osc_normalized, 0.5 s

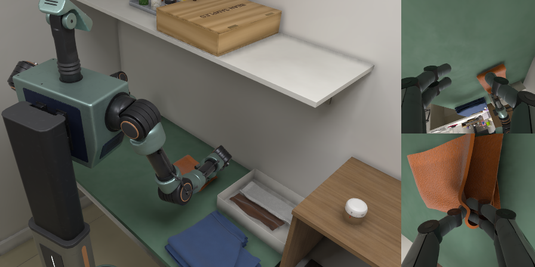R 496 -225 51, 16 50 -85, -25 -81 -53, 0, tips 0 -7 146, 12 5 147, -12 6 147. L 584 187 152, -11 -50 -86, 73 -62 27, 51, tips 0 34 145, 12 -33 147, -12 -34 147. Base. Camera -685 -837 1243, 72 38 -58, 49 -87 4

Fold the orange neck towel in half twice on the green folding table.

[-0.030, -0.042, 0.048, 0.039, -0.008, -0.001, 1.00, 0.000, 0.000, 0.000, 0.000, 0.000, 0.000, 0.000, 0.000, 0.000, 0.000, 0.000, 0.000, 0.000, 0.000, 0.000, 0.19, 0.000, 0.000, 0.000, 0.000, 0.000, 0.000, 0.000, 0.000, 0.000, 0.000, 0.000, 0.000]
